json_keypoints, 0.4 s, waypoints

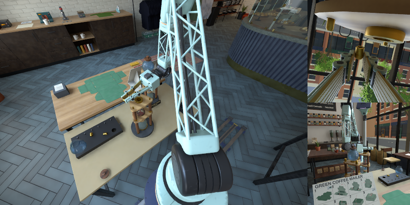R 541 -1 1146, -10 98 -16, -99 -12 -6, 22. Base. Camera 43 163 1661, 53 -40 -75, -60 -80 0
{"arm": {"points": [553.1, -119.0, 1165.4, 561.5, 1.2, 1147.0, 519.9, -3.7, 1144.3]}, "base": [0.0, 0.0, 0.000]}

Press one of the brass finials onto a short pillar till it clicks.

{"arm": {"points": [500.9, -255.1, 1148.7, 505.2, -135.5, 1161.4, 485.2, -136.4, 1161.3]}, "base": [0.0, -0.1, 0.000]}
